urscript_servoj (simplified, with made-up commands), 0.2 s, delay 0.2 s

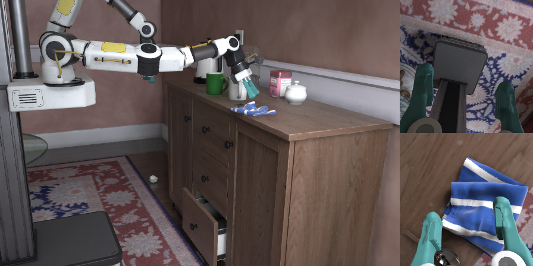R joints 24 100 119 41 36 -81 53, 706 -292 869, 38 -34 -86, -67 -75 0, 60. L joints -24 18 1 114 0 48 24, 401 26 895, 0 0 -100, 0 -100 0, 72. Torso joints 571. Camera -12 -1481 1109, 38 88 -28, 92 -39 1
right: servoj([0.4133, 1.7464, 2.0769, 0.7076, 0.6364, -1.4179, 0.9278])
right: rq_move(43)
left: servoj([-0.4103, 0.3161, 0.0109, 1.9933, -0.0057, 0.8321, 0.4246])
left: rq_move(0)
set_torso([0.571])

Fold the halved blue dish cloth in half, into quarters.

right: servoj([0.4576, 1.7725, 2.0841, 0.7826, 0.6556, -1.3901, 0.8844])
right: rq_move(71)
